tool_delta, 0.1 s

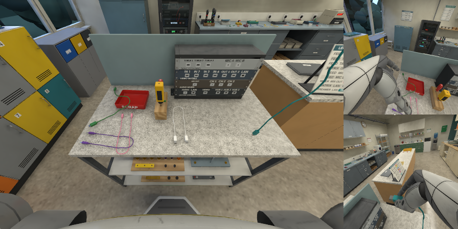R 425 -12 390, 0 74 67, 100 0 0, 4, tips 16 36 135, 18 63 135, 7 49 68, -11 47 60. L -421 43 286, 56 77 32, 50 0 -87, 74, tips 9 10 133, 17 -112 134, 6 -47 80, -11 -43 72. Base. Head 0 48. Camera 1411, 0 74 67, 100 0 0

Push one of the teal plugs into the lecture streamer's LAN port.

R500500499501500499496t506514496i502484494m500500500r500500500 L500500500500500500501t500500500i500500501m500500500r500500500 B500500500 E500499
